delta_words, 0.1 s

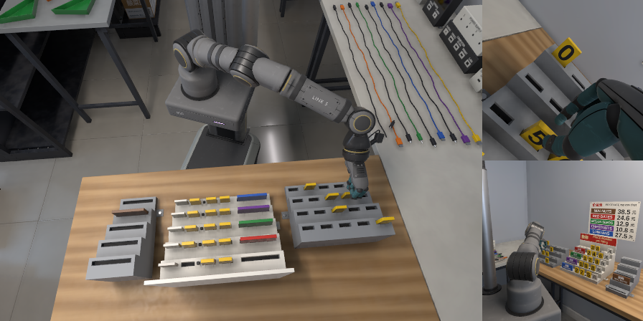R 311 707 260, 0 99 -11, 7 -11 -99, 9, tips 13 24 104, 13 55 105, 6 37 62. Base. Camera 1625, -1 89 46, 100 1 0

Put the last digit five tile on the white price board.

R right 1 down 14 tipaway 0 open 1t500500500i500500500m500500500 B500500500
